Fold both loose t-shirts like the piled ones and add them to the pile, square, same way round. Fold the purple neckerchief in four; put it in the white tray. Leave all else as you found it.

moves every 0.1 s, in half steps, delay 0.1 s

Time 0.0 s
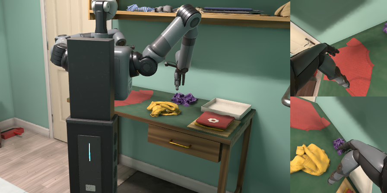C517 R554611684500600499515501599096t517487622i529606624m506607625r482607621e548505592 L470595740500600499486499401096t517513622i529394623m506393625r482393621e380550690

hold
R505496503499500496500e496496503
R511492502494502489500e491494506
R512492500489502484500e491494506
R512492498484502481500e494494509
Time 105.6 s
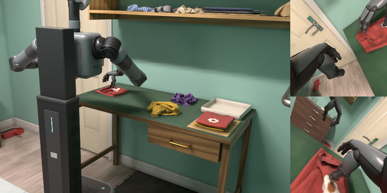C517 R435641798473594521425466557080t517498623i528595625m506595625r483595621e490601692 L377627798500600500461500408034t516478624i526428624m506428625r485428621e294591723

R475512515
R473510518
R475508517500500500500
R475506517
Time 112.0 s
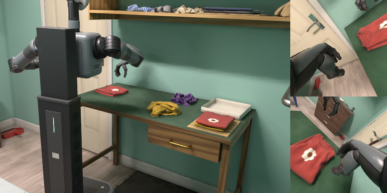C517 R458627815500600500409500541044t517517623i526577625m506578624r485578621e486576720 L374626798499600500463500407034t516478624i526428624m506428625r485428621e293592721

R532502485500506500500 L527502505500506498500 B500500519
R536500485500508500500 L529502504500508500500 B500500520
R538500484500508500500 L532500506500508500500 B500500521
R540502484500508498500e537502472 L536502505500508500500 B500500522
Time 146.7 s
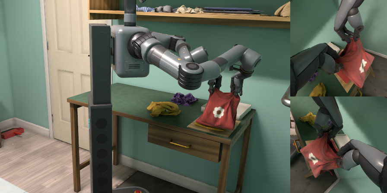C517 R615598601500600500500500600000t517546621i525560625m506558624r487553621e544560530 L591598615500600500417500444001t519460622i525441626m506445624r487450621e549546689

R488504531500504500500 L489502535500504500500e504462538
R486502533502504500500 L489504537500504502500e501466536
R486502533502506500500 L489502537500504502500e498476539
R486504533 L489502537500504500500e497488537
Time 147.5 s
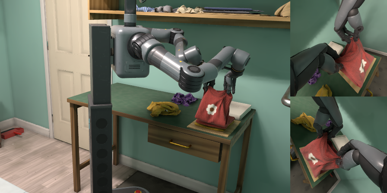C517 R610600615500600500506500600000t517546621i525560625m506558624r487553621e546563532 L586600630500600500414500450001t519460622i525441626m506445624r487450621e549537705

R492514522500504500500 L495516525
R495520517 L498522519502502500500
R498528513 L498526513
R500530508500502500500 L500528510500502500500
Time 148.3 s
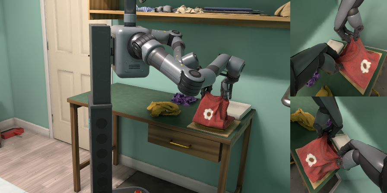C517 R609610622500600500509500600000t517546621i525560625m506558624r487553621e546568536 L585610637500600500412500452001t519460622i525441626m506445624r487450621e547541713

R515520522 L515522522
R516522521 L515522524
R517520523502502500500 L515520524e490518522
R515522524 L515522524e491520518
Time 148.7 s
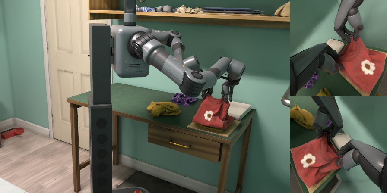C517 R612615627500600500509500600000t517546621i525560625m506558624r487553621e549570540 L589615642500600500412500452000t519460622i525441626m506445624r487450621e546542715

R515524524 L515524524
R513526522 L515526522
R515526522 L515528522
R515528522 L515528522
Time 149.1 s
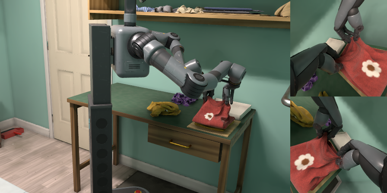C517 R615620632500600500510500599000t517546621i525560625m506558624r487553621e551573545 L592620647500600500412500452000t519460622i525441626m506445624r487450621e545545718

R514530520 L513528522
R512526520 L512526520
R507516513 L509516513
L503506504
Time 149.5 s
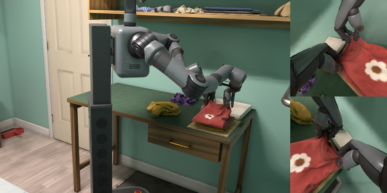C517 R618626636500600500510500600000t517546621i525560625m506558624r487553621e553576551 L595626651500600500412500452000t519460622i525441626m506445624r487450621e543548720

hold
hold
hold
hold
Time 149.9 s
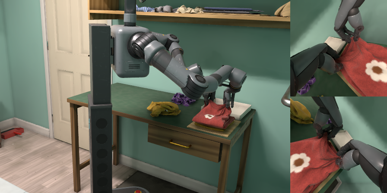C517 R618627636500600500510500600000t517546621i525560625m506558624r487553621e554576551 L595627651500600500412500452000t519460622i525441626m506445624r487450621e543548721

R502500500
L500500498
hold
R500498498
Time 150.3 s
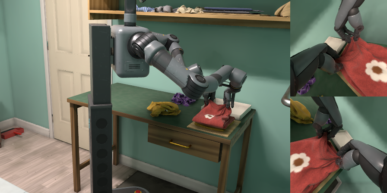C517 R618627636500600500510500599000t517546621i525560625m506558624r487553621e554576551 L595627651500600500412500452000t519460622i525441626m506445624r487450621e543548721

L500498500
R500500500
hold
L500500500
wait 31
R505504507 L505506507
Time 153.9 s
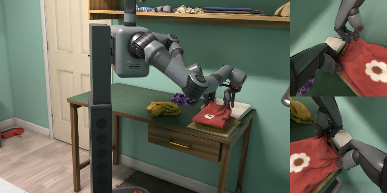C517 R618627636500600500510500599000t517546621i525560625m506558624r487553621e554576551 L595626651500600500412500452000t519460622i525441626m506445624r487450621e543548720

R511510512 L511510514
R513514516 L514514518
R513514516 L513514516
R511514516 L511514514
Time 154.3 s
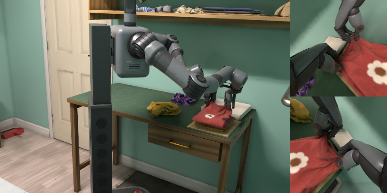C517 R621629638500600500510500600000t517546621i525560625m506558624r487553621e555577554 L597629654500600500412500452000t519460622i525441626m506445624r487450621e543549721

R511516514 L511516514
R509520513 L509520513e498502502
R508524511 L508524511
R508528509 L506526509
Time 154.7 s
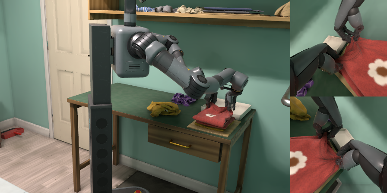C517 R623633641500600500510500600000t517546621i525560625m506558624r487553621e557578558 L599633657500600500412500452000t519460622i525441626m506445624r487450621e542550722

R505528507 L504528507
R505528507 L504530507
R504528507 L504528507
R503518504 L503518505
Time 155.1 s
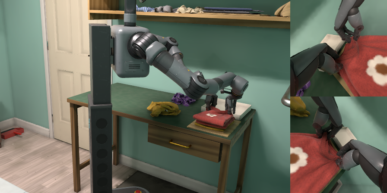C517 R624639643500600500510500600000t517546621i525559625m506558624r487553621e557579562 L600639658500600500412500452000t519460622i525441626m506445624r487450621e542553721

hold
hold
hold
hold
hold
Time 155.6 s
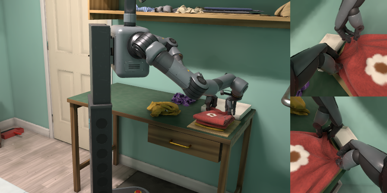C517 R624640643500600500510500600000t517546621i525559625m506558624r487553621e557580563 L601640659500600500412500452000t519460622i525441626m506445624r487450621e541554721

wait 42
R501500504t503519491i499484494m500493497r500501500 L502502502t501476489i498520492m500507497
R503500505t502507497i499490497m500497499r500503500 L505500503t499487495i499512495m500503498r500496500
R504500507t501492502i500498499m500501500r499507500 L505500505t498502500i500502498m500496500r499493500
R504500507t500488503i500501500m500502501 L507500507t497505501i500501499r499492500
R504500507t500483503i500505500m500506501r499508500 L507500507t497511501i500496499m500492500r499492500
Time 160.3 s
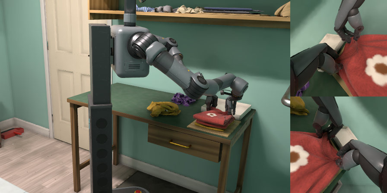C517 R624640644500600500510500600000t517544621i525559625m506558624r487556621e557580564 L601640659500600500412500452003t519461623i525440625m506443624r487446621e541554721

R503498505t500488502i500504501m500503501r500503500 L505500505t498507501i500497500m500496501
R501498506t500490500i501506500m500506500r499506500 L503498505t499511500i501493500m500493500r499492500
R501498506t500499500i500501500m500502500r500501500 L503498505t500506500i500497500m500498500r500496500
R501498506t500496500i501506500m500506500r499506500 L505498503t500508500i501494500m500494500r499493500
